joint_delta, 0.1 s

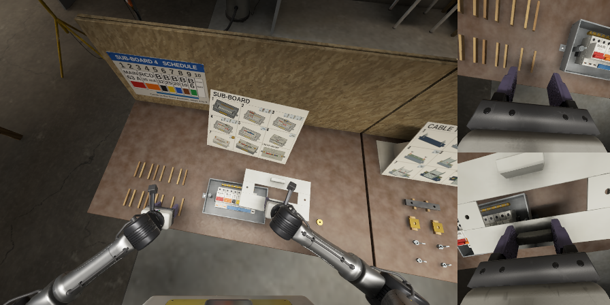R joints -6 36 -47 128 -3 -87 68, 282 -185 151, 38 -9 -92, -22 -98 0, 60. L joints -18 47 -35 135 5 -73 47, 264 234 176, 42 -6 -91, -14 -99 0, 56. Torso joints 647. Base. Head 0 69. Camera 216 0 890, 36 0 -93, 0 -100 0

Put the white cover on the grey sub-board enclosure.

R516430452481448466499485 L500500500499500501500500 B500500500
